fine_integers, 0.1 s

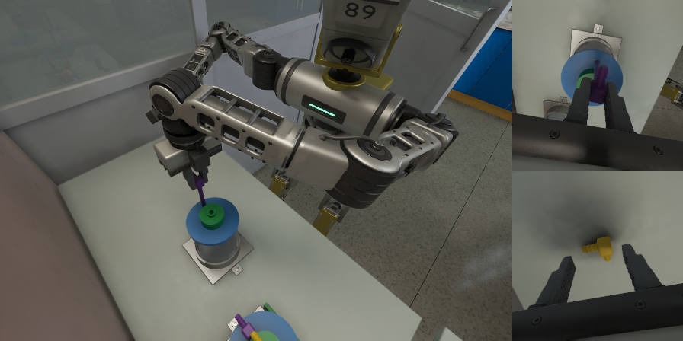R 228 -443 53, 0 0 -100, -6 100 0, 60. L 429 -106 280, 0 0 -100, -99 16 0, 18. Base. Camera 599 188 684, -52 -41 -75, -65 76 4
22765,-44261,5287,908,-31387,-67,6000,42881,-10594,27980,20320,-23889,-4,1831,0,0,0

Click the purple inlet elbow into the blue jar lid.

22739,-44249,5251,911,-31392,-71,6000,42880,-10594,26280,20324,-23887,-2,13,-12,-4,1
